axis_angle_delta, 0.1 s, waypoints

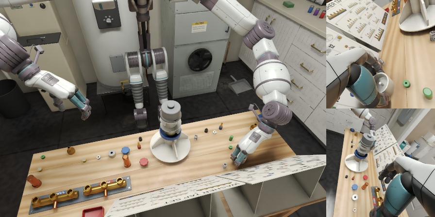R 528 -354 332, 0 1 -100, 53 85 1, 84, tips 21 6 153, 33 110 155, 9 110 154. L 701 308 35, -1 0 -100, -49 87 0, 50, tips 22 -22 153, 34 -92 155, 9 -91 154. Camera 1079 -138 835, -68 15 -72, 23 97 -2

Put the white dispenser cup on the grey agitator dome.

right position: -0.1 0.0 0.0; gripper: 8.4; thumb: 0.0 0.0 0.0; index: 0.0 0.0 0.0; middle: 0.0 0.1 0.0
left position: -0.8 -1.7 5.0; rotation: 0.02 -0.19 0.98 0.5; gripper: 3.5; thumb: 0.1 -2.3 -0.4; index: -0.1 1.2 -0.2; middle: 0.0 1.1 -0.3
